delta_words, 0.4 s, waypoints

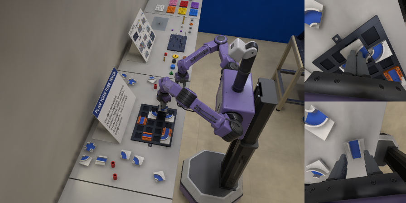R 249 1365 1440, 0 100 0, 100 0 5, 44. L 116 1356 1237, 0 100 -1, 55 -1 -84, 6. Base. Camera 1425, 2 73 69, 100 -3 0

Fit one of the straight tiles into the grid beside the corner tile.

R right 1 down 3 away 3 ccw 1 L left 1 down 1 away 5 ccw 1 close 6 B500500500
